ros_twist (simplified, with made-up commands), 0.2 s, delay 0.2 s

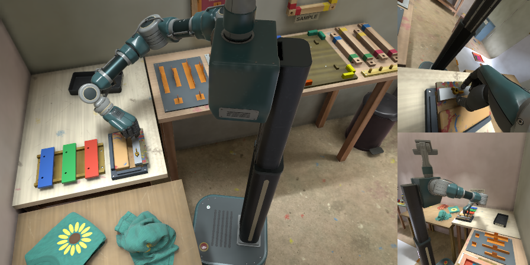R 418 -42 69, -12 4 -99, -96 26 12, 9, tips 15 29 125, 15 64 125, 7 43 74, -10 40 66, -21 39 59. Base. Camera 60 687 1005, 9 -63 -77, -99 -12 -1

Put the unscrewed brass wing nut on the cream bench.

twist: {linear: {x: 0.000, y: 0.000, z: 0.000}, angular: {x: 0.00, y: 0.00, z: 0.00}}
gripper: {position: 0.000}
thumb: {thumb_x: -0.001, thumb_y: 0.035, thumb_z: 0.000}
index: {index_x: 0.001, index_y: -0.027, index_z: 0.000}
middle: {middle_x: 0.000, middle_y: 0.000, middle_z: 0.000}
ring: {ring_x: 0.000, ring_y: 0.000, ring_z: 0.000}
little: {little_x: 0.000, little_y: 0.000, little_z: 0.000}
cmd_vel: {linear: {x: 0.000, y: 0.000}, angular: {z: 0.00}}
